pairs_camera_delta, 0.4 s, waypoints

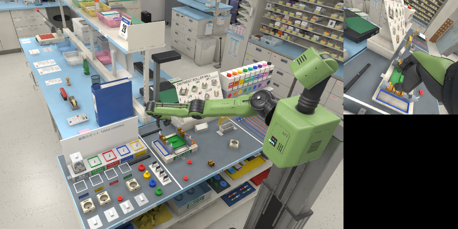R -61 69 1618, -14 73 67, 84 -27 47, 32, tips 15 23 124, 24 70 125, 6 70 125, -10 40 66. Base. Camera 1209, 5 -81 -58

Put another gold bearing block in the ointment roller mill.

position x=-3 y=+1 z=+0 thumb thumb_x=+0 thumb_y=+0 thumb_z=+0 index index_x=+0 index_y=+0 index_z=+0 middle middle_x=+0 middle_y=-1 middle_z=+0 ring ring_x=+0 ring_y=+0 ring_z=+0 | base forward=-19 left=-1 turn_left=+4.2
